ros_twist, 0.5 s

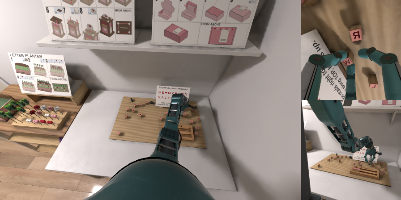R 638 -168 42, 12 2 -99, -64 77 -6, 25, tips 0 -18 153, 22 13 152, -17 10 153. Base. Camera 107 7 785, 64 6 -76, 9 -100 0

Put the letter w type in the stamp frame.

twist: {linear: {x: 0.041, y: 0.026, z: 0.109}, angular: {x: 0.17, y: -0.06, z: -0.42}}
gripper: {position: 0.011}
thumb: {thumb_x: 0.000, thumb_y: 0.000, thumb_z: 0.000}
index: {index_x: 0.000, index_y: 0.000, index_z: 0.000}
middle: {middle_x: 0.000, middle_y: 0.000, middle_z: 0.000}
cmd_vel: {linear: {x: 0.000, y: 0.000}, angular: {z: 0.000}}
